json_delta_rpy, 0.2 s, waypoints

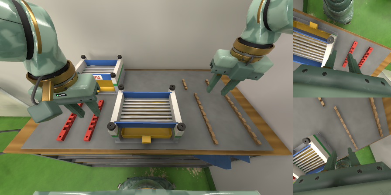R 416 -240 218, 0 0 -100, -31 -95 0, 36. L 336 172 204, 0 -1 -100, -13 99 -1, 35. Base. Head 0 50. Camera 183 0 456, 64 0 -77, 0 -100 0

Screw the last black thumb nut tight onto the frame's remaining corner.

{"right": {"position": {"x": 0.0, "y": -0.2, "z": 0.1}}, "left": {"position": {"x": 1.5, "y": 7.9, "z": 3.6}, "rotation": {"roll": 0.0, "pitch": 0.0, "yaw": 23.5}}, "base": {"forward": 0.0, "left": 0.1, "turn_left": 0.0}}
